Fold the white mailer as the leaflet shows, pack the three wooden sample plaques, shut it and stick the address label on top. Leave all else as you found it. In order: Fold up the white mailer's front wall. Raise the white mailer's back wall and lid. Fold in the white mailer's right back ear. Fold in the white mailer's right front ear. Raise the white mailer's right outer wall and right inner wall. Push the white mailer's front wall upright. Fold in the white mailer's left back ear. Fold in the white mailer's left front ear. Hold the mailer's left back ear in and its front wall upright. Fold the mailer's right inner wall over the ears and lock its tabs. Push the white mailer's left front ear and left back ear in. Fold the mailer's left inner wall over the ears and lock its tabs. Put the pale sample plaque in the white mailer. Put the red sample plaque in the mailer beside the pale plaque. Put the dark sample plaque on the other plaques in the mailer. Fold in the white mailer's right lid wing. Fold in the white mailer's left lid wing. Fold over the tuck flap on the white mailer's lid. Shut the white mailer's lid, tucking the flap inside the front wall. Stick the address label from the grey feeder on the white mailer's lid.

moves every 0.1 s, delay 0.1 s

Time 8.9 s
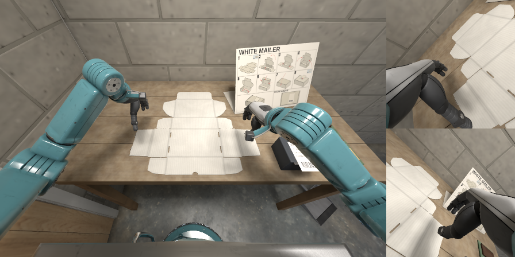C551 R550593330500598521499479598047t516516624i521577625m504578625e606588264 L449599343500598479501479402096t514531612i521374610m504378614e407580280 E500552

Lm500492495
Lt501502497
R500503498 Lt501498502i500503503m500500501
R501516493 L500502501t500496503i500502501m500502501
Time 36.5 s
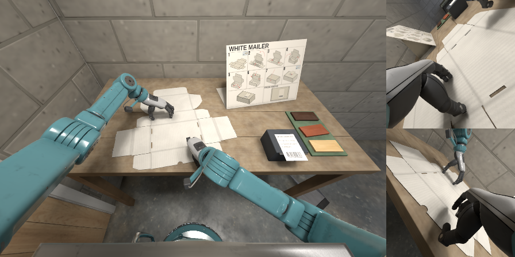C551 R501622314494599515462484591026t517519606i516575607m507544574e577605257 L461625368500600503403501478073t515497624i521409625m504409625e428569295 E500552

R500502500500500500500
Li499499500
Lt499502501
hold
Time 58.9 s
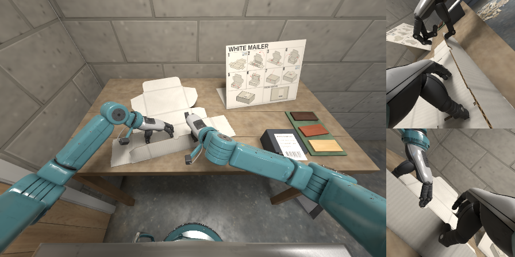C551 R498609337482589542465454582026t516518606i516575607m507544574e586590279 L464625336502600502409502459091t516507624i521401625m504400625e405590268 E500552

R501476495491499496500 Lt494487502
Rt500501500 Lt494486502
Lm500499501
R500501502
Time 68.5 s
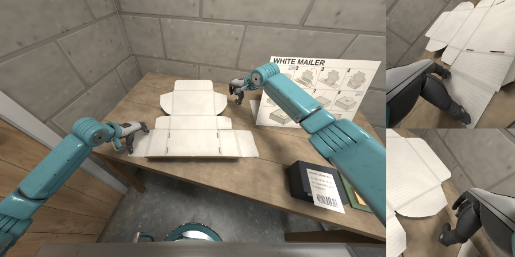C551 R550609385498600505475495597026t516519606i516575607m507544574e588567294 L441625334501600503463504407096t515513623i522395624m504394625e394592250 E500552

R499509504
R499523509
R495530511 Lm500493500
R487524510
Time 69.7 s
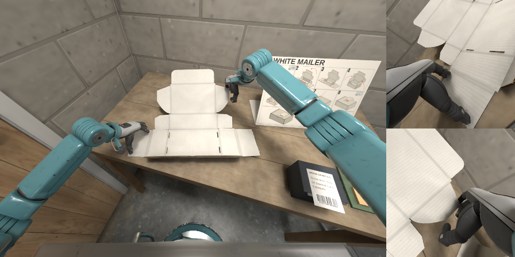C551 R543599377501600491487509599027t516519606i516578608m506544574e585563297 L441625333501600503463503407096t515514622i522395624m504391625e394592249 E500552

R495473456491507499500i501496499 Lt501498501m500497500
R496478453492506499500i501495499 Lm500498500
R498485451492505499500 Lt501498501m500499500
R499491449493502499500e520499491 L500512498497500501500m500499501
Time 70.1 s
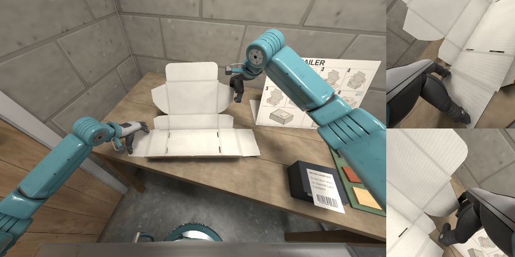C551 R542587358500598480497520598026t516519606i516576608m506543574e590561296 L441626333501600503463503407096t515514622i522395624m505389624e394592250 E500552

R499497448494500500500e527491489 Lt501497501m500500501
R499503447495500500500e530485488
R499511448495500500500i500498499e529484487 Lm499501501
R500517450495500500500e524491486 Lm499502501
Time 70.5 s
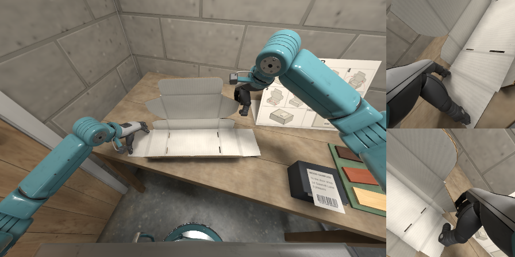C551 R541586333500596474500526596025t516519606i516575608m506544574e604557290 L441625333500600503463503407096t515514622i522395624m505389624e394592250 E500552

R500523454495500500500e517503485 Lt502497501
R499529457495500500500i500499500e512511485 L499512498m499503502
R499534460496500500500e510517484 Lm500504502
R499538463496500500500e509519483
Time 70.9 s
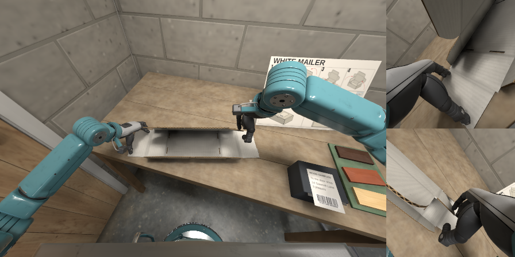C551 R542594316500595469500531595025t516519606i517574607m506544574e609558285 L442625333500600503463503407096t515514622i522395624m504390624e394592250 E500552

R500532473i500500501 Lt502496501m500505502
R500517487 Lm499505502
R499505497499499500500i499501500 Lt502495502m499506502
Ri500501500 Lt503495502
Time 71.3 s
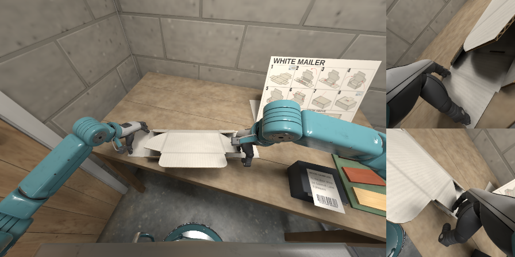C551 R542606304500594466500534594025t516519606i516574607m506544574e612564280 L441625333500600503463503407096t515514622i522395624m504390624e394592250 E500552

Lm499507503
R499498504500500500500
R499485518501500500500 Lm499508502
R500470532503500500500 Lt503494502
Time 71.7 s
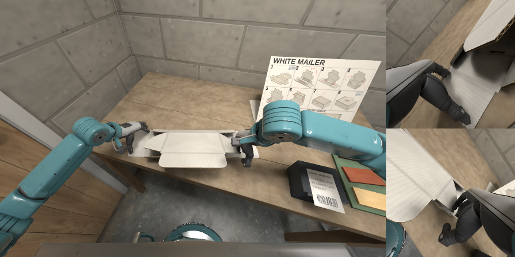C551 R542605304500594466499534594025t516519606i516575607m506544574e612564280 L442625334501600503463503407096t515514622i522395624m504390625e394592250 E500552

R500464541504500500500
R500465544504500500500 Lm499509502
R499471547504500500500i499501501
R500478550505500500500
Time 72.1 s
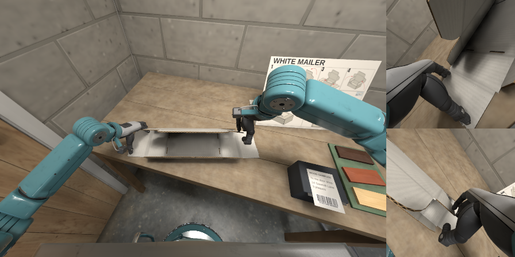C551 R542590322500596471499529596026t516519606i516575607m506544574e607556288 L442625334500600503462503407096t515514622i522395624m504391624e394592250 E500552

R500483553506500500500 Lt503493502m500510502
R500487554507500499500
R502493552508500499500e488491511 Lm500511502
R507499547510500500500i500499499e495495505 L499509497
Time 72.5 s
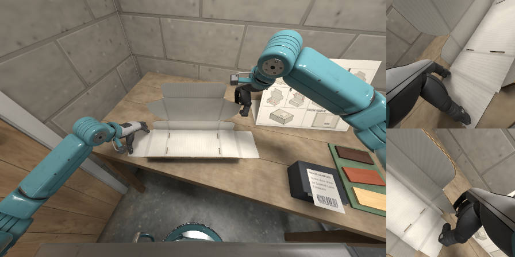C551 R541584341500597477499523597026t516519606i516576608m506544574e602553292 L442625334500600503462503407096t515514622i522395624m504391624e394592250 E500552

R519506534514500500500 L499493497t503492502
R528515518517500500500 L500475497t502494502i499500500m499509502
R522528501519500500500 L505465499t499496502i500503501m500502501
R509541491519501500500 L511468499t498501500i500502501m500498499
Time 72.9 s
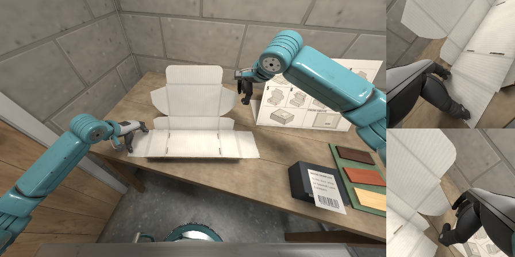C551 R548585356500600495499505600026t516519606i516575607m506544574e605553290 L442621332500600501463501407096t517508624i521395624m504400626e394590251 E500552

R497551486519500500500 L516479500499501500500m500498499
R493551486518500500500 L520487500t499499500i500502500m500501499
R495532490511500500500 L522491499500502500500t500496501m500501500
R497512496 L523491498t500488502i500505501m500503500
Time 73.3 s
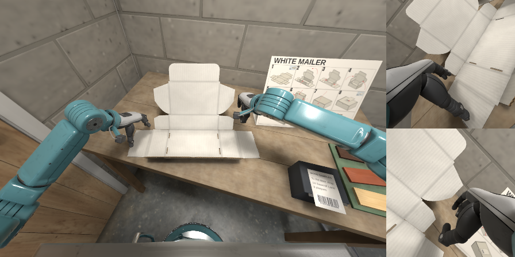C551 R549604352500598522500478598025t516519606i516575607m506544574e612566278 L448611332500600500462500407094t515508624i521399626m504398625e396589257 E500552

R499502500501500500500 L522492499500501500500t500497500i500499499m500504500
R500501500 L523492499t500499499m500505500
L523492499500501500500t500501499m500504500
L523492499500502500500t500498499i500498498m500505500
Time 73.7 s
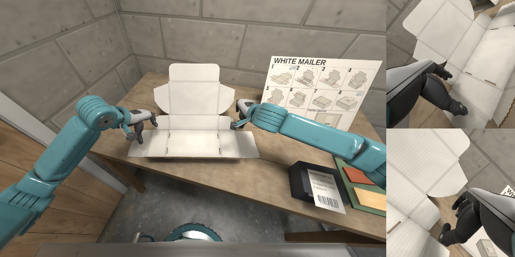C551 R549607351500597526500474597025t516519606i516575607m506544574e612568277 L457607332500600500461500408083t515502625i521406627m504402625e402590263 E500552

L523493499t500498500i500502498m500501500
L525497499t500490501i500500499m500504500
L529507499500501500500t500498500i500496499m500502500
L532517499i500502500m500502500
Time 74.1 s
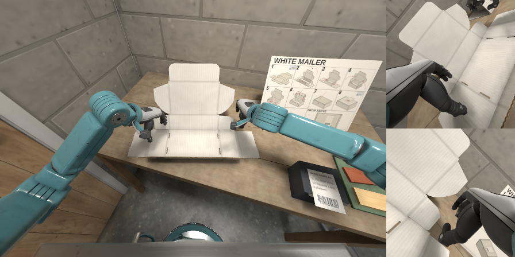C551 R549607351500597526500474597025t516519606i516575607m506544574e612568277 L467604331500600500459500409077t515498625i521406626m504406625e409591269 E500552

L529523500t500495500i500506500m500503500
L522526500t501480500i500514501m500507500
L512525499t500502500i500501500m501500500
L504522499m500498500
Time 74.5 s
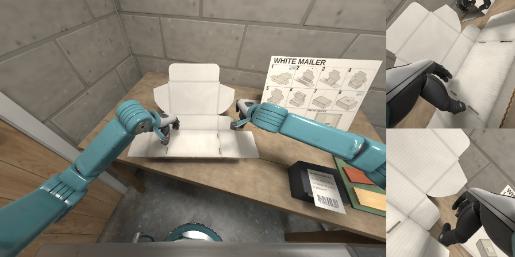C551 R549607351500597526500474597025t516519606i516575607m506544574e612568277 L479613331499600500458499409064t516490625i521411626m504411625e417595269 E500552

L500520500i500495499
L499520500
L499520500m500499500
L500519500
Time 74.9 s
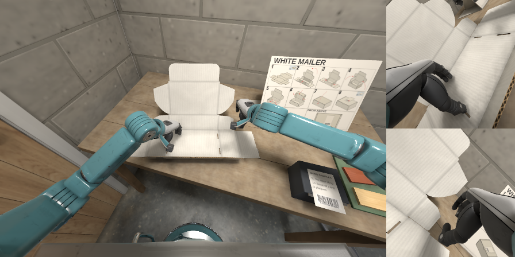C551 R549607351500597526500474597025t516519606i516575607m506544574e612568277 L480622331500600500458500409073t515497625i521409626m504409625e417598265 E500552

L500512500
L499510499499500500500
Lt500499500
Lm500497501
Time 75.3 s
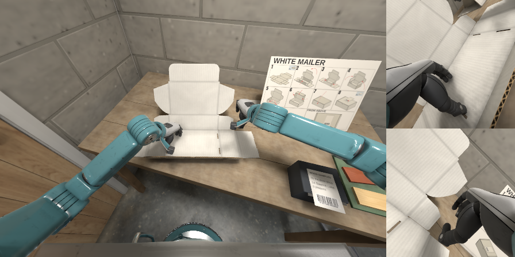C551 R549607352500597526500474597025t516519606i516575607m506544574e612568277 L480625332500600500458501409074t515499624i521409625m504411625e417598265 E500552

L499510498t500498500
R498508502 L499511498m500496501
R494521505e493507502 L499513498
R492532507500501500500e489511503 Lm500495501
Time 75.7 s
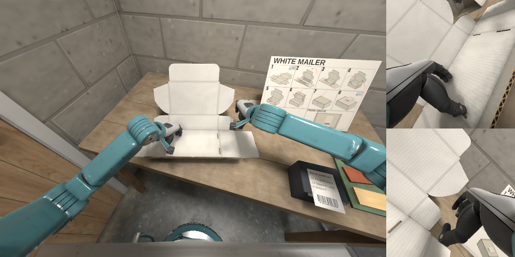C551 R548609352500597526500474597025t516519606i516575607m506544574e612569277 L480625332500600501458501409074t515499624i521409625m504410625e417598265 E500552

R492533508 Lt501497500i501499500
R491525500 Lm500494502
R490512486
R484502473 Lt501496501
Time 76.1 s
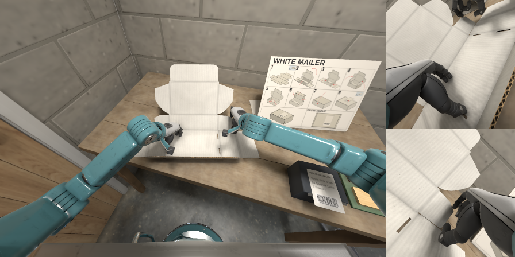C551 R545620353501596527502473596030t516519606i515584608m506544574e607574278 L480625332500600501458501409075t515499624i522408625m504410625e417598265 E500552

R476495467i501490499 Lm500493502
R467496468i502484498 Li499500500m501492502
R458502472i503480498 Lt502495501
R454512481i503478498e471513514 L499514499m501491501
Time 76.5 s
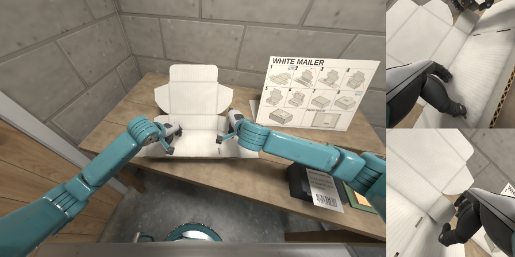C551 R535612343500595531504469595030t516519606i515584605m506544574e603578279 L480625332500600502459501409074t514498624i521408625m504410626e416599265 E500552

R456523493i503480500e466513516 Lt502496501m501492501
R465527510i500492503e465511514
R472529520i499501506e467509512
R478530517i498504508
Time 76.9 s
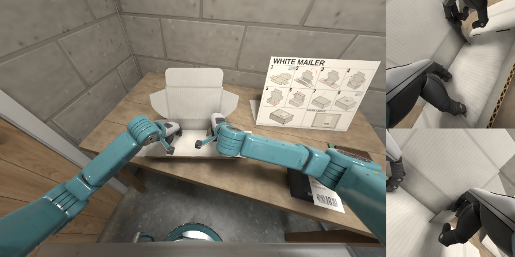C551 R520615345499595531502469595021t516519606i518566600m506544574e590581285 L480625333500600501459501409074t514497625i521408625m504408626e417599266 E500552

R487530507i498504509
R497504506i499507503 Lt502497500
Ri499507500 Lm500491501
R500500502 L499514499t502496500
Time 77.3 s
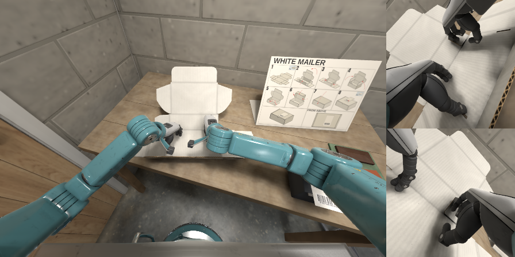C551 R517622345500596526501474596023t516519606i517571609m506544574e586583285 L480625332500600501458501409075t515498624i521408625m505409625e417598265 E500552

Ri499504499
R509495496i500503499
R520486489 Lm500491501
R528477486499497500500 Lt502495501
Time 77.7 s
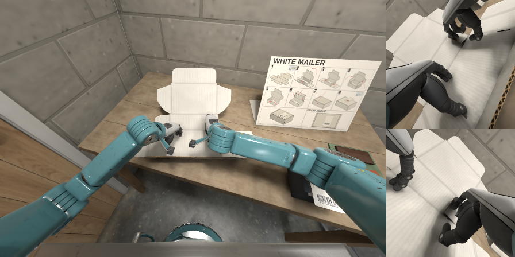C551 R521619343500597526501474596026t516519606i516576607m506544574e591582284 L480625332500600501458501409075t515499624i521408625m505409625e417598265 E500552

R529472489497493500500i500499500 Lm499491501
R527470493496489499500e537473494 Lm499490501
R523471495495485499500e536468494
R517478489494483499500
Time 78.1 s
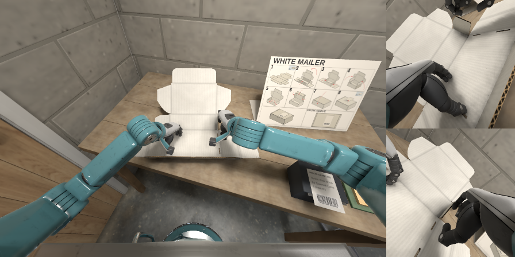C551 R531609339498597523489477597026t516519606i516576607m506544574e602575281 L480625332500600501458501409075t515498624i521408625m504409625e417598265 E500552

R511488479493482498500
R508496473493482497500
R506500470493482497500 Lt502495500
R505500470493482498500 Lm499489500
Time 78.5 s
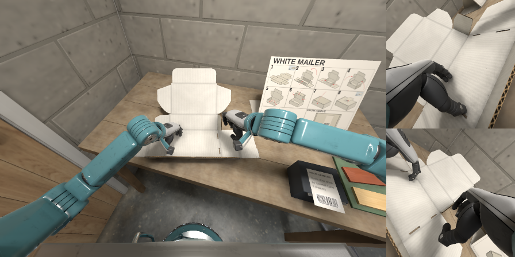C551 R536604327497599512461488591026t516519606i516575607m506544574e616564275 L480625332500600501458501409075t515498624i521408625m504409625e417598265 E500552

R505500470493482497500
R505502471493483497500
R504505471494484498500 Lt502494501
R502513475495486498500 Lm500493501
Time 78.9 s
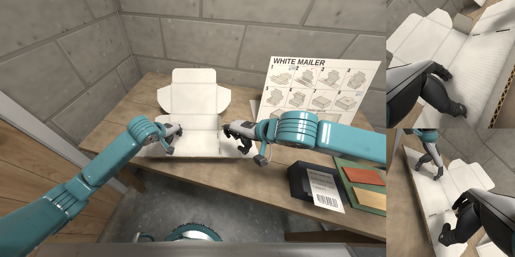C551 R538604314499600503439497579026t516519606i516575607m506544574e623559269 L480625332500600501458501409076t515498624i521408625m504406625e417598265 E500552

R499524481496489499500
R498532491498493500500 Lm500494501
R499535501499496500500 Lm500495502
R499525514e494507505
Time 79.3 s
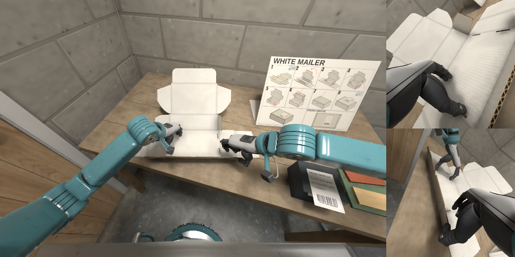C551 R538616309500600500430500571026t516519606i516575607m506544574e623563266 L480625332500600501458501409076t515498624i521408625m504406625e417598265 E500552

R499509527e492500513 Lm500496502
R494496534 Lt503494501
R487491535
R477491530 Lt503493501m500496501
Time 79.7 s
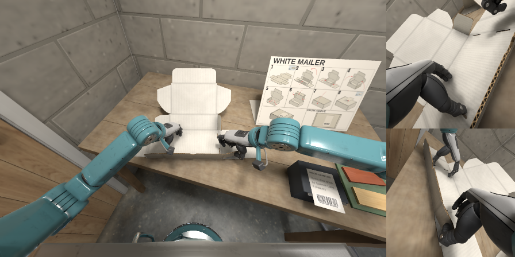C551 R535616320500600499429500571026t516518606i516575607m506544574e618563273 L480625332500600502458502409076t515499624i521408625m504407626e417598265 E500552

R468495523
R463501512 Lm500497501
R462506502 Lt502493501m500496501
R465512490t501500500 Lt501494501i500502500m501500500
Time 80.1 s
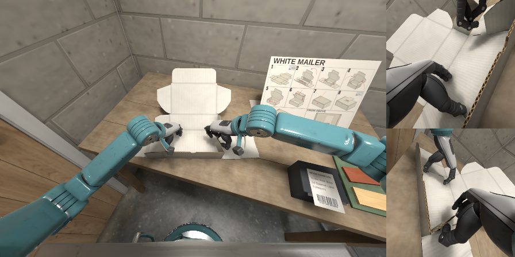C551 R521616325500600499429500571026t516519606i516575607m506544574e606568283 L480625332500600501458501409076t515499624i521408625m504407626e417598265 E500552

R469515482 Lt500491501i500505501m500502500
R480512484 Lt500486501i500508501m500504500
R491506492 Lt500487500i500506500
Lt501485500i500506500
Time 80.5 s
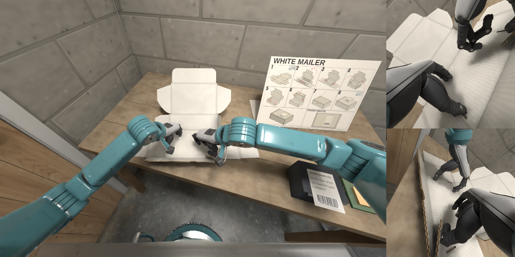C551 R512620319500600500430500571026t516519606i516575607m506544574e600573284 L480625332500600501458501409075t515499625i521411626m504407625e417598265 E500552

Lt501484500i500507500m500504500
Lt501485500
Rt501500500 Lt501490500i500503500
Lt501493500i500501500
R500502501 Lt501495500i501500500m500502500
Lt501496501i501499500m500501501
Lt501497501
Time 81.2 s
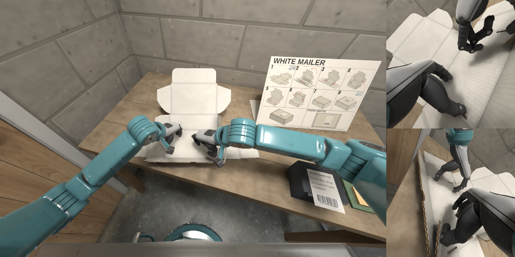C551 R512620319500600500429500571026t516518606i516575607m506544574e600573284 L480625332501600501458501409073t515498624i520412625m504409625e417598265 E500552

Li500498500
R500501501 Lt500498500i500498500
hold
R504499503
R515491510e512487499 Lm500500501
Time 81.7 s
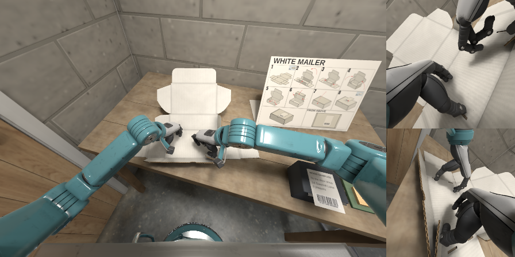C551 R512620319500600499429500571026t516518606i516575607m506544574e600573284 L480625332501600501458501409073t515498624i521412625m504409625e417598265 E500552

R525482516e519479498 Lt501498501i500498500
R529475515500499500500
R530472511500496500500
R531471506500492501500
